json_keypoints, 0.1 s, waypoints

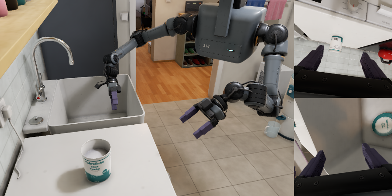R 479 -423 843, 49 54 -68, -45 -51 -74, 94. L 634 98 1008, 68 -48 -56, 58 82 0, 94. Base. Camera 1322 353 1525, -73 -48 -49, -56 83 2
{"right": {"points": [419.7, -488.8, 923.9, 504.7, -394.6, 884.5, 453.4, -452.4, 800.6]}, "left": {"points": [552.5, 155.2, 1075.6, 666.6, 144.2, 1008.4, 600.8, 51.2, 1008.5]}, "base": [0.0, 0.0, 0.000]}

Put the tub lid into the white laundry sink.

{"right": {"points": [422.4, -483.8, 942.6, 507.5, -389.7, 903.2, 456.0, -447.3, 819.4]}, "left": {"points": [553.0, 155.0, 1075.0, 667.3, 144.5, 1008.1, 601.8, 51.2, 1008.0]}, "base": [0.4, 0.6, 0.000]}
